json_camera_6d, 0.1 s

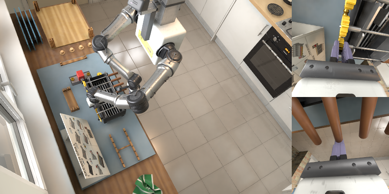R -100 -26 1699, -16 47 87, -47 -81 35, 0. L -342 59 1588, -15 46 87, 88 -35 34, 12. Base. Camera 2454, 16 -46 -87
{"right": {"position": [-0.100, -0.026, 1.699], "rotation": [-0.871, 0.349, -0.347, -0.465, -0.812, 0.352], "gripper": 0.000}, "left": {"position": [-0.342, 0.059, 1.588], "rotation": [-0.458, -0.816, 0.352, 0.875, -0.345, 0.338], "gripper": 0.012}, "base": [0.000, 0.000, 0.000]}

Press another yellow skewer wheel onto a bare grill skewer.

{"right": {"position": [-0.099, -0.028, 1.700], "rotation": [-0.875, 0.339, -0.346, -0.457, -0.816, 0.355], "gripper": 0.000}, "left": {"position": [-0.344, 0.059, 1.589], "rotation": [-0.458, -0.816, 0.353, 0.876, -0.347, 0.336], "gripper": 0.000}, "base": [0.000, 0.000, 0.000]}
